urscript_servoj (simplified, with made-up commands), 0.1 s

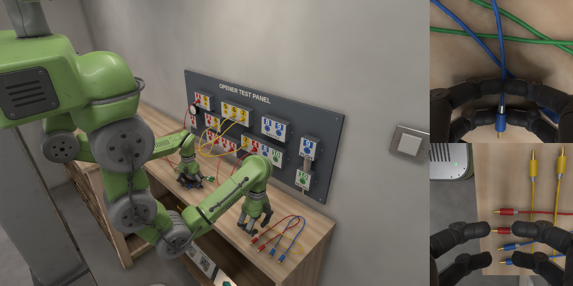R joints 11 -6 19 101 114 155 102, 422 -262 88, -1 0 -100, 100 3 -1, 20, tips 19 -18 130, 18 18 130, -18 18 130, -18 -18 130. L joints -4 -24 67 40 149 101 -81, 455 168 -3, 0 0 -100, 58 -81 0, 0, tips 19 8 130, 18 -4 130, -18 -11 129, -18 12 129. Torso joints 761. Base. Camera -57 -666 805, 54 67 -51, 76 -65 -6
right: servoj([0.1839, -0.1032, 0.3367, 1.7710, 1.9927, 2.6977, 1.7830])
right: rq_move(214)
right: set_thumb([0.019, -0.018, 0.130])
right: set_index([0.018, 0.018, 0.130])
right: set_middle([-0.018, 0.018, 0.130])
right: set_ring([-0.018, -0.018, 0.130])
left: servoj([-0.0769, -0.4149, 1.1777, 0.7049, 2.5962, 1.7641, -1.4216])
left: rq_move(255)
left: set_thumb([0.019, 0.008, 0.130])
left: set_index([0.018, -0.004, 0.130])
left: set_middle([-0.018, -0.011, 0.129])
left: set_ring([-0.018, 0.012, 0.129])
set_torso([0.761])
set_base([0.000, 0.000, 0.0000])

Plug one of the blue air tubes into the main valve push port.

right: servoj([0.1841, -0.1043, 0.3371, 1.7720, 1.9927, 2.6979, 1.7826])
right: set_middle([-0.018, 0.018, 0.131])
right: set_ring([-0.018, -0.019, 0.130])
left: servoj([-0.0784, -0.4662, 1.2260, 0.7357, 2.5785, 1.8027, -1.4370])
left: set_thumb([0.019, -0.001, 0.124])
left: set_index([0.018, 0.011, 0.120])
left: set_middle([-0.018, 0.003, 0.121])
left: set_ring([-0.018, -0.003, 0.122])
set_base([0.000, 0.000, -0.0001])
